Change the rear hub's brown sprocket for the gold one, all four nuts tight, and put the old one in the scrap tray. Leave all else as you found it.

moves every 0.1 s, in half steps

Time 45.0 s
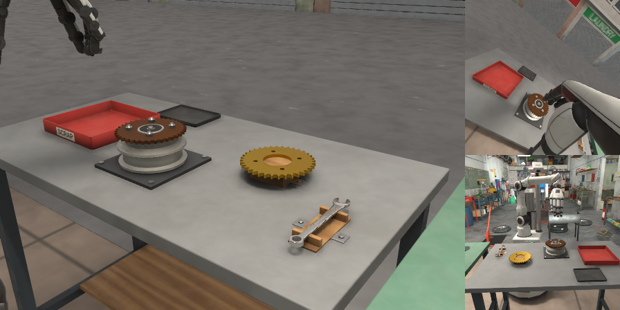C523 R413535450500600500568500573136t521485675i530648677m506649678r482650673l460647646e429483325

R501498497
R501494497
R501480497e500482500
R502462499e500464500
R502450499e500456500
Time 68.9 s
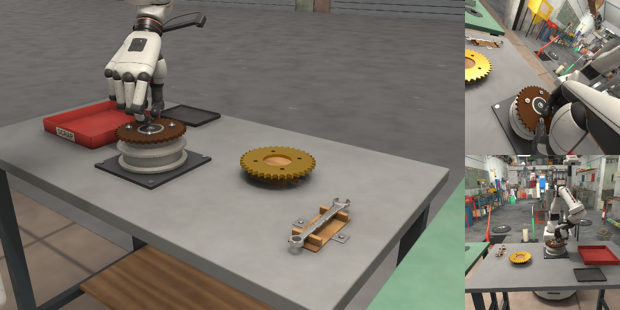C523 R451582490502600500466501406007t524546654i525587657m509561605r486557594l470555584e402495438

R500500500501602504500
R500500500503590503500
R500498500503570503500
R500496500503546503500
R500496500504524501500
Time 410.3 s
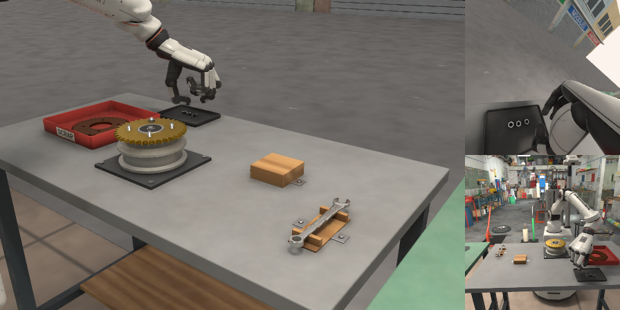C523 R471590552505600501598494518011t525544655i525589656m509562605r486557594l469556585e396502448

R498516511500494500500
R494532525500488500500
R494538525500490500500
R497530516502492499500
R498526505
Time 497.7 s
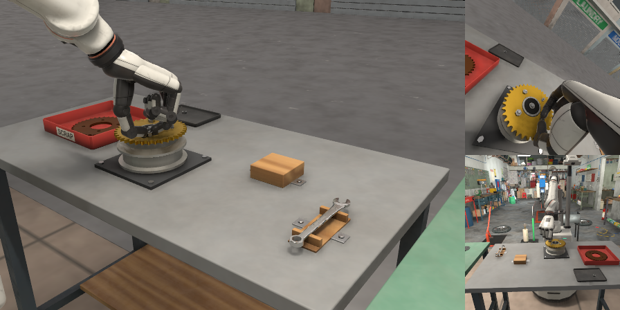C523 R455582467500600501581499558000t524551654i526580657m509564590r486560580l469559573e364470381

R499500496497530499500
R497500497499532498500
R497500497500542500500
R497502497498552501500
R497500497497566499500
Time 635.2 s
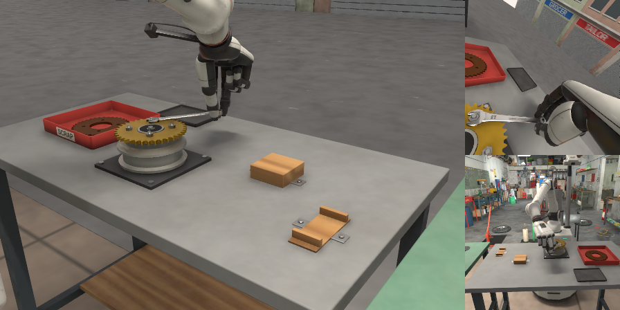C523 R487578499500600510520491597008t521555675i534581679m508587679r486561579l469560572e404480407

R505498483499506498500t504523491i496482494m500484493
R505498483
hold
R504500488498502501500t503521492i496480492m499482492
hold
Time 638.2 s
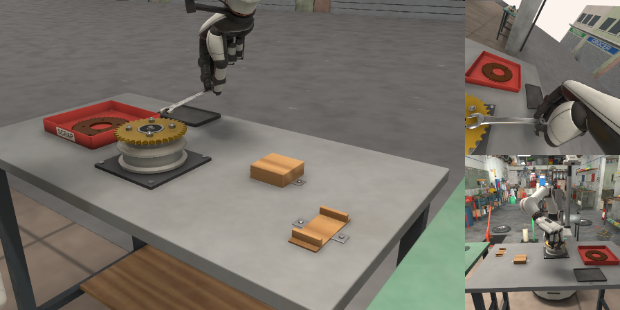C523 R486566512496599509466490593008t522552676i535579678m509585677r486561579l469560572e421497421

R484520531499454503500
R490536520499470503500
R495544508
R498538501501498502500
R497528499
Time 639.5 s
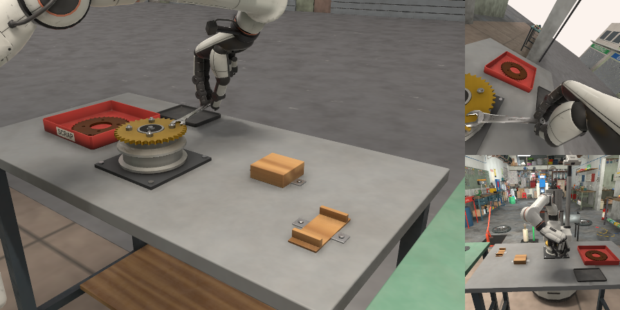C523 R484578518493599507441490580008t521553675i535579678m509585678r486561579l469560572e429510429

hold
hold
R497498499
hold
Rt504522492i495486494m499488495
Rt504517494i496488495m499491496
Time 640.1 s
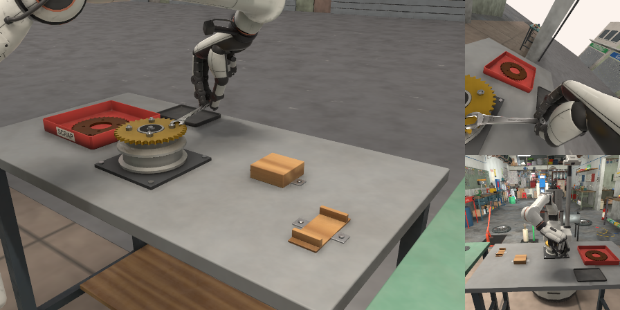C523 R483578517493600507442490581008t521553675i535579678m509585678r486561579l469560572e428508428

hold
hold
R499498498500506500500
R499498498498510501500
hold
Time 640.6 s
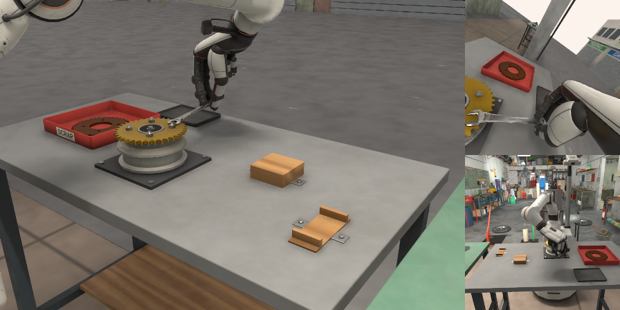C523 R483578517493600506445491583009t521552675i534579678m508585678r486561579l469560572e427507428

hold
R500498500502500499500
hold
hold
hold
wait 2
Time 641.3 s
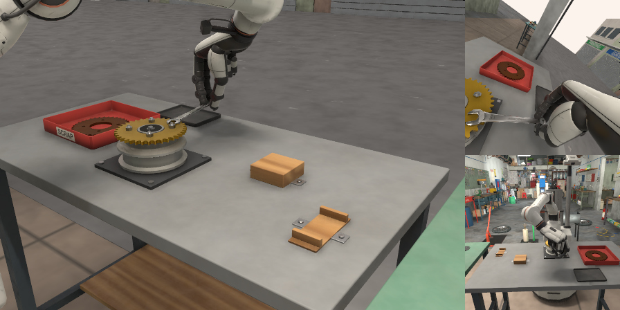C523 R483578517493600507446490583009t521552675i534579678m508585678r486561579l469560572e427507427

R499498496500496500500
R499498496500492500500
R499498496500494500500
hold
hold
hold
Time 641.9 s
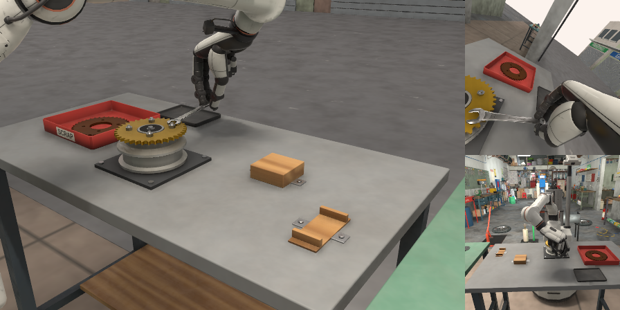C523 R483578517493600507443490581009t522552675i534579678m508585678r486561579l469560572e428508428

hold
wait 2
R500498500500496500500
R500498500502494499500
R499500496
R497498492
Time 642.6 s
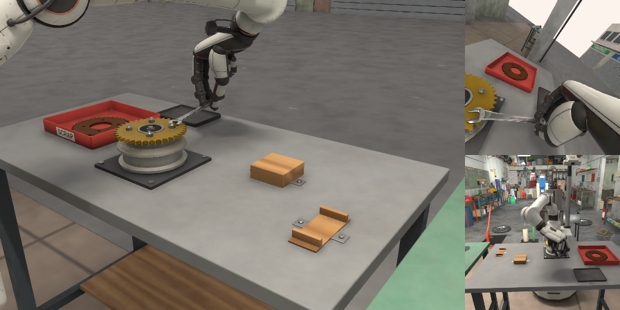C523 R483578517493599507440490580009t522552675i534580678m508585678r486561579l469560572e429509428

R495498491
R495498491
R499498492500498500500
R502498493
R507498491500502500500
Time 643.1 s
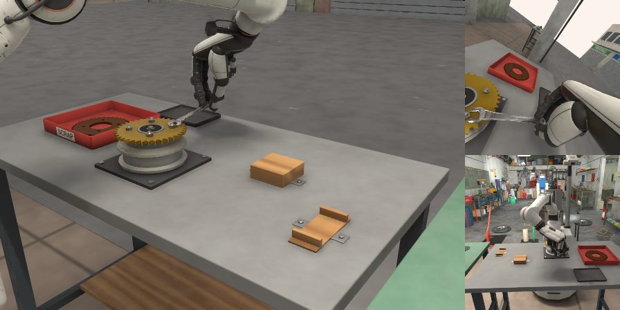C523 R483578515493599507440490579009t522552675i534580678m508585678r486561579l469560572e428508428

R513498489500508500500
R518498485500512500500
R519498482500516500500t503520493i496486494m500490496
R518496481500520500500t503523492i496484494m500489495
R515498482500520500500t503525490i496483493m500488494
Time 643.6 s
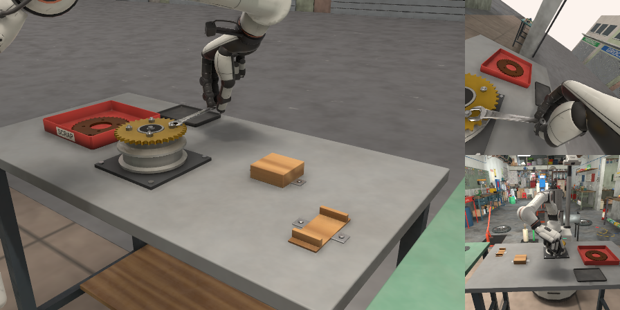C523 R488578512493599507452490587008t522552675i534580678m508585678r486561579l469560572e428505424

R513498483502518499500
R510498481502514499500
R504496488499508498500
R498498494
R493498498500500500500
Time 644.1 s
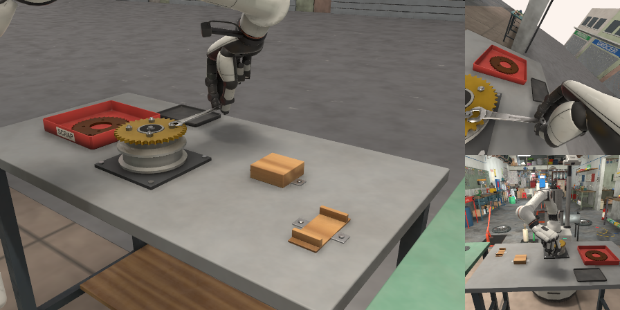C523 R491577509494599508460490591008t522553675i534580678m508585677r486561579l469560572e426501421

hold
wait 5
R499498498500500500500
R502498499500502500500
R504500499500506500500
R507500495500508500500t502518494i497486494m500491496
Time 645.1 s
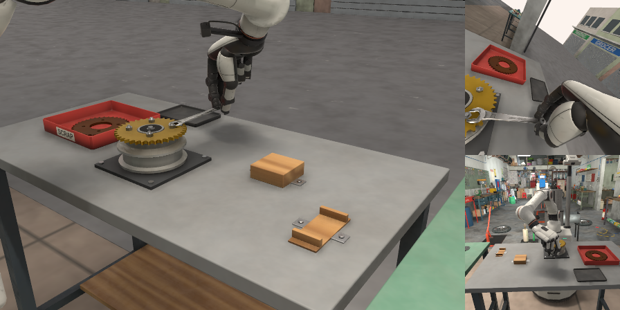C523 R491578509494599508462490592008t522553675i534580678m509585677r486561579l469560572e426501421

R509498490500510500500t502516495i497487495m500492497
R512496485502514499500
R511498483502514499500t503518494i497487495m500491496
R511498483499514498500t503522493i497486495m500490496
R511498483499514498500t503525491i497484494m500489495
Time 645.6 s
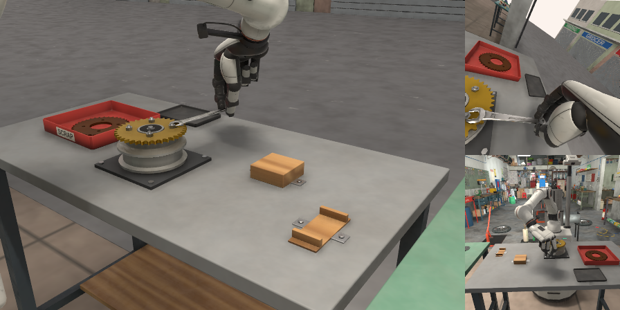C523 R494578506495599509474490596009t522552676i534579678m509585677r486561579l469560572e424497418

R509496484500512500500t503526491m500488495
R507498483500510500500i496483493
R503500486500508500500
R499498492
R494496496
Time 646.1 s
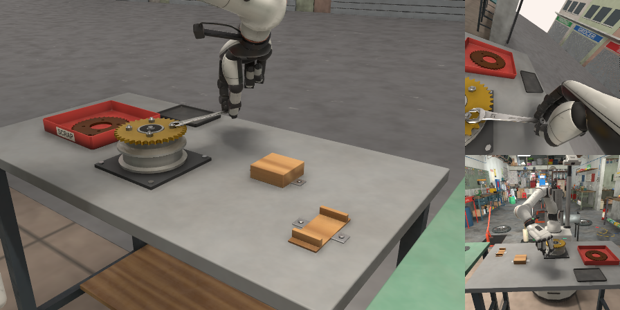C523 R497578503496599510483490598008t522553676i535579678m509585678r486561579l469560572e422494415

hold
hold
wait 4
R498500501500498500500
R501500508500496500500
R499500515500492500500
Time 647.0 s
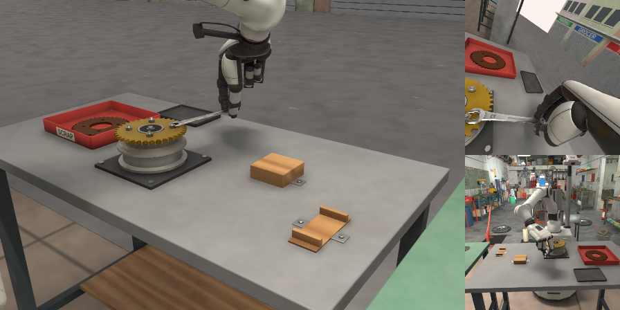C523 R496578503496599509482490598008t522553676i535579678m509585678r486561579l469560572e423495416

R495498521500486500500
R488498526500482500500t503518494i496486495m499490496
R482498528502478499500
R480498526502478499500t504521492i496485494m499489495
R480498522500480500500t504524490i496484493m500488494
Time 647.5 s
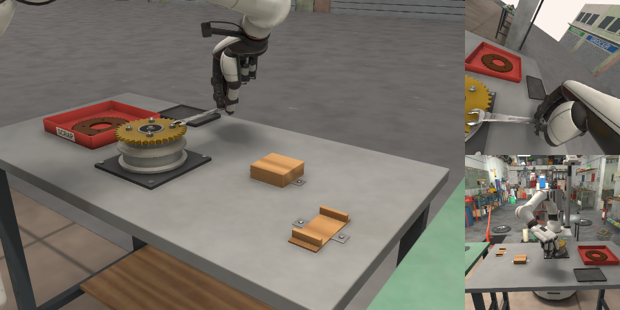C523 R493578510495599509465490593009t521552676i534579678m508585678r486561579l469560572e426501421

R486498514500486500500t504526490i496483493
hold
hold
Rt503519493i496487495m500491496
Rt503517494i497488495m500492496
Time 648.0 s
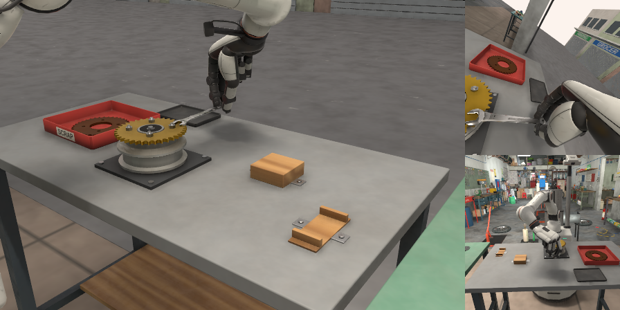C523 R491578512495599508459490591008t521552676i534579678m509585677r486561579l469560572e427504423

hold
hold
hold
R488498507500494500500
R478498515500488500500
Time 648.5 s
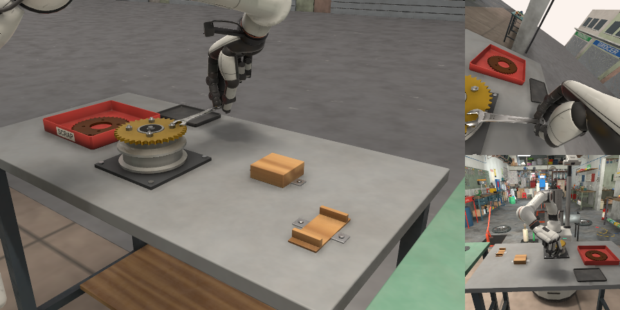C523 R491578513494599508458490590009t522552676i535579678m509585677r486561579l469560572e427504423

R481498513500490500500
Rt504521493i496487495m499491496
Rt504524492i496486495m499489496
Rt504518494i497488496m499492497
hold
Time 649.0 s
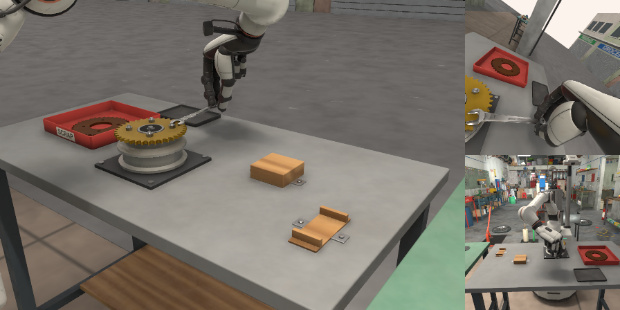C523 R488578515494599508454490588009t521552676i534579678m509585678r486561579l469560572e427505425

hold
Ri496487495
hold
hold
hold
R494498496500498500500
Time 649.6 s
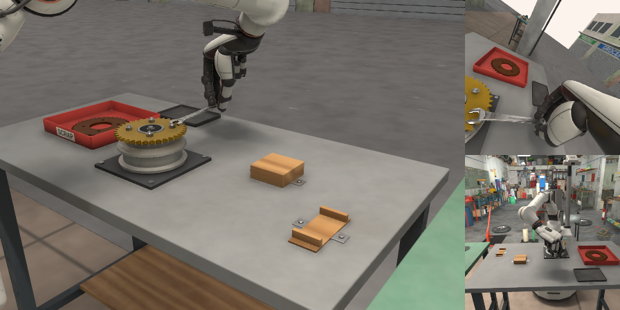C523 R488578515494599508454490588009t522552676i534580678m508585678r486561579l469560572e427505425

R491498493
R492498490
R495498491
R497498492500498500500
R502498493500496500500t503518494m500491496
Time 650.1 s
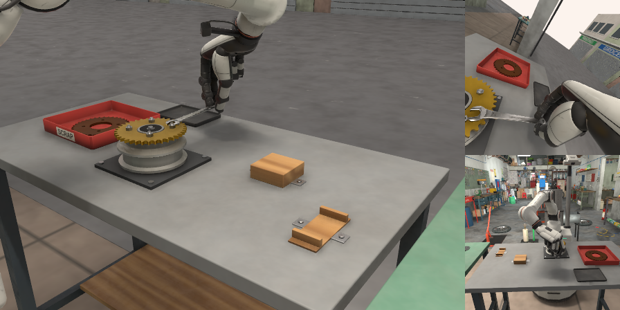C523 R487578513493599508453490588009t522552676i534580678m508585678r486561579l469560572e426503424

R507498489500502500500t503521493i497484494m500490496
R512498485500508500500t503524491i496483493m500489495
R515496482500512500500t503526490i496482492
R516498479500516500500m500489495
R515498477500518500500
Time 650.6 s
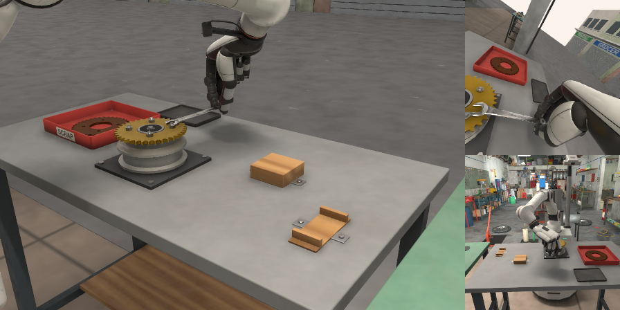C523 R491578510494599508460490591008t523552676i534580678m508584677r486561579l469560572e426501421

R513498478500520500500
R511498479500518500500
R508498482500516500500
R504498488t501525490i496482493
R498496494
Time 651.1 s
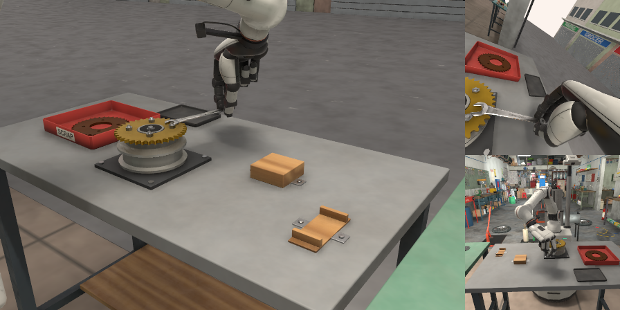C523 R494578505494599509474490596008t523552676i534580678m508584677r486561579l469560572e424497417

hold
R497498499
hold
hold
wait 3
R499498504t500525490
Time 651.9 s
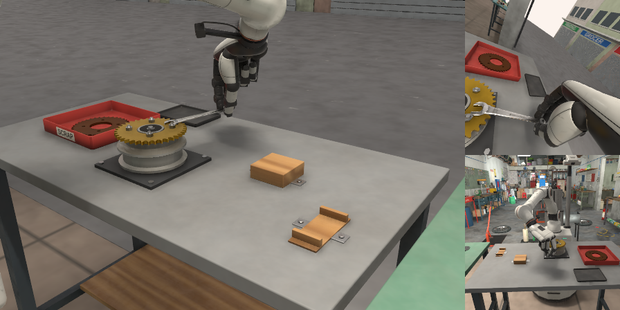C523 R494578505495599509474490596008t523553675i534580678m508584677r486561579l469560572e423496417

R502498510
R499498515500494500500
R492498520502486499500
R485498524502482499500t500522492i497484494m500490496
R481498524499480498500t501518494i497486495m501492497
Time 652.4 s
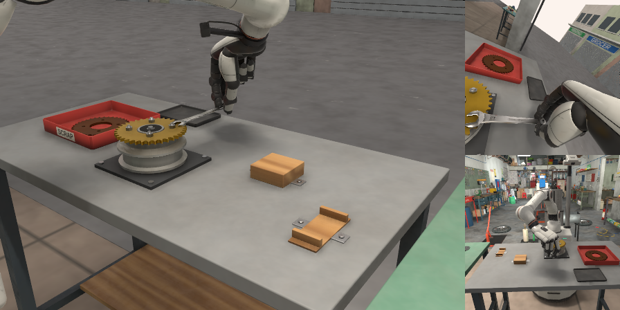C523 R492578511494599509464490593008t520552675i534579678m508585678r486561579l469560572e426501421

R477498523500476500500t502521493m500490496
R476498522500478500500t503524491i496485493m500488494
R487498511500488500500t504526490i496484493
Rt504523492i497486494m500489495
R499498498t504525491
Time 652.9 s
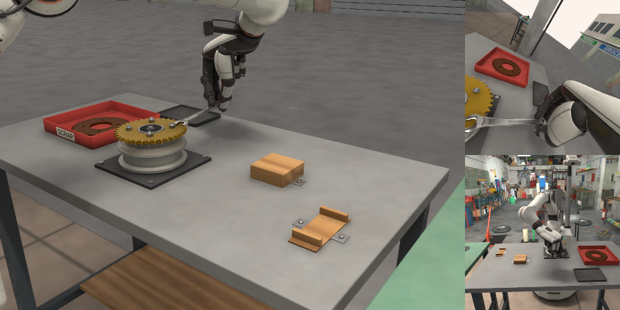C523 R488578515494600508453490588008t520552676i534578677m509585678r486561579l469560572e428505425

Rt504518494i497489496m500492497
hold
hold
hold
hold
R497498503500502500500
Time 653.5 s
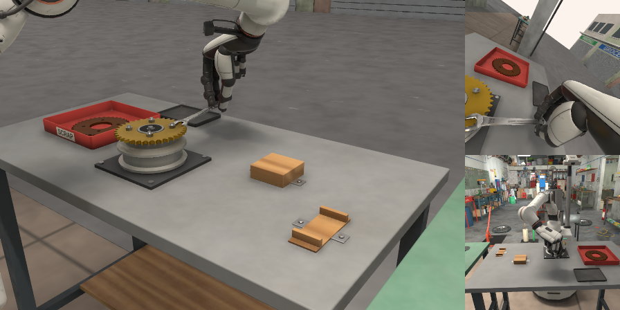C523 R488578515494599508453490588009t520552676i534578678m509585678r486561579l469560572e428505425

R494498506498506501500
R491498505
R491496499500504500500
R492498496
hold
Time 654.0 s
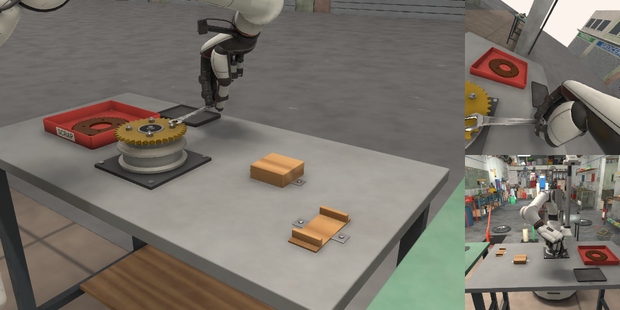C523 R486578516493600507456491589009t520552676i534579678m509585678r486561579l469560572e426503425

hold
Rt505518494
hold
hold
hold
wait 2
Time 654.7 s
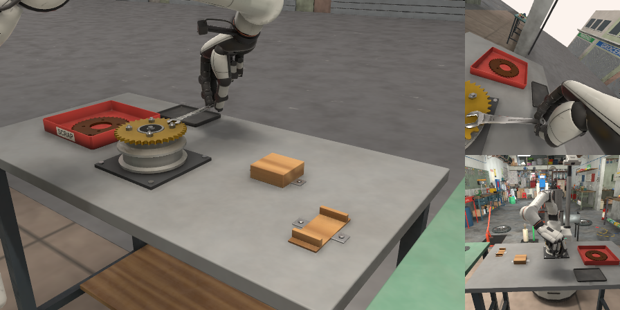C523 R486578516493600507456491589009t521552676i534579678m509585678r486561579l469560572e426503425

R501498496502494499500
R502498495502490499500
hold
hold
hold
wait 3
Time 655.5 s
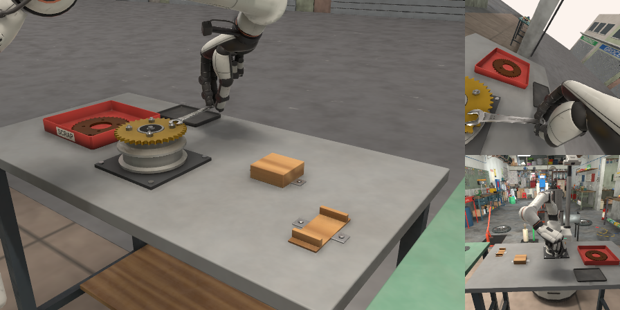C523 R487578515493599508452490587009t521552676i534579678m509585678r486561579l469560572e427505425

R497498499500498500500
R497498499500494500500
R497498497
R495496493
R495496491
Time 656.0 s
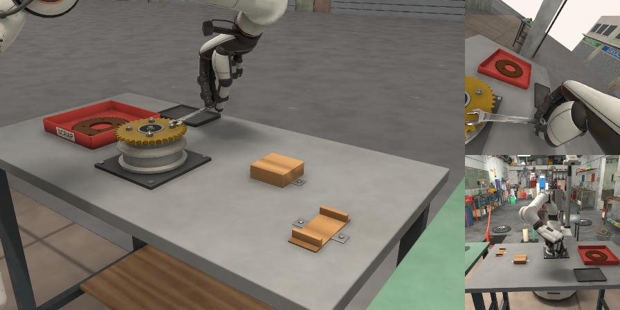C523 R486578514493599507450490586009t522552676i534579678m509585678r486561579l469560572e427505425

R495496491
R497498492500498500500
R502500493
R507500491500502500500
R512498487500508500500
